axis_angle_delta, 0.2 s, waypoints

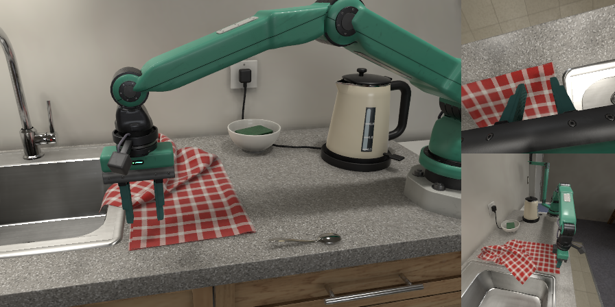R 424 472 61, 0 -1 -100, 71 71 -1, 40. Camera -6 842 400, 52 -76 -38, -83 -56 -1

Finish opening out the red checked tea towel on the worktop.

position: 0.1 -0.1 -1.7; rotation: 0.24 -0.33 -0.91 1.4
